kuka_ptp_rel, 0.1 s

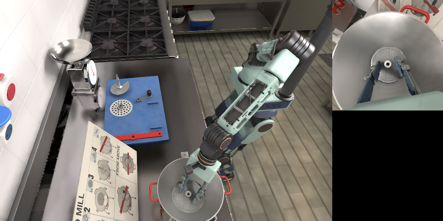R joints -74 49 -33 85 39 32 161, 462 529 79, 30 28 -91, 70 -72 1, 48. Torso joints 400. Base. Camera 582 785 881, -8 -64 -77, -99 11 1

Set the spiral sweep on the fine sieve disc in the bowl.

GRIP(49.9)
